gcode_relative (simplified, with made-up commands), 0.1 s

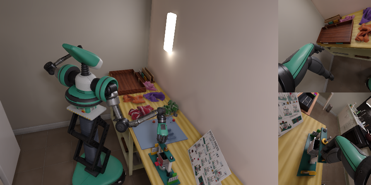R 7 -705 1042, -1 -2 -100, -83 -55 2, 0, tips 15 44 121, 22 49 125, 2 53 127, -12 46 121, -27 49 109. L 392 313 1251, 0 0 -100, -100 0 0, 96, tips 15 12 123, 21 -106 124, 4 -106 125, -13 -107 122, -28 -104 102. Base. Camera -959 -1011 2044, 75 41 -52, 50 -86 4

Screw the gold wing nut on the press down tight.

T1 G91 G1 X-0.6 Y-1.2 Z-0.1 A0.7 B-0.1 C-4.0 S0.0
